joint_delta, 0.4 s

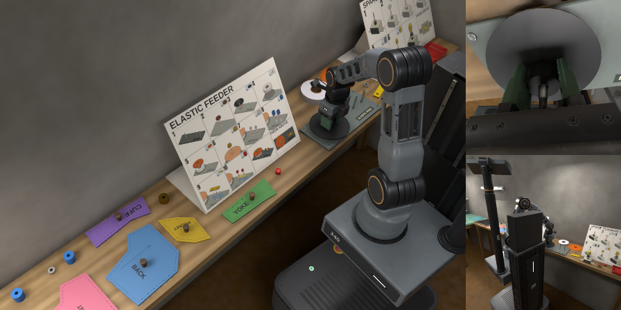R joints 111 16 121 0 43 -29, -73 -352 841, 0 0 -100, -99 -14 0, 35. Torso joints 398. Base. Camera 826 333 1906, -39 -53 -75, -81 58 0

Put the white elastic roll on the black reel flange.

R500500500500500500515 B500500500
